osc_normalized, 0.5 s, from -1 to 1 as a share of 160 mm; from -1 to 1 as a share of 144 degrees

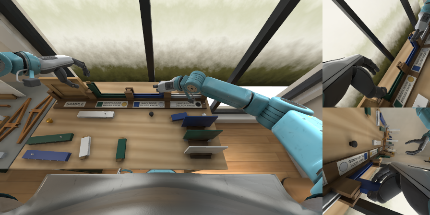R 570 -9 131, 73 13 -67, -17 99 1, 30, tips 16 24 124, 24 66 126, 6 71 126. L 483 337 263, 19 -8 -98, -91 37 -20, 49, tips 15 -14 124, 24 -79 125, 7 -79 125. Base. Head 0 56. Camera 132 0 571, 56 0 -83, 0 -100 0

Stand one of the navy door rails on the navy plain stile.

[-0.001, -0.001, -0.047, 0.000, 0.000, 0.000, 0.69, -0.008, 0.001, -0.003, 0.000, 0.000, 0.000, 0.001, -0.006, -0.004, 0.000, 0.000, 0.000, 0.000, 0.000, 0.000, -0.04, 0.000, 0.000, 0.000, 0.000, 0.000, 0.000, 0.000, 0.000, 0.000, 0.000, 0.000, 0.000, 0.000, 0.000]
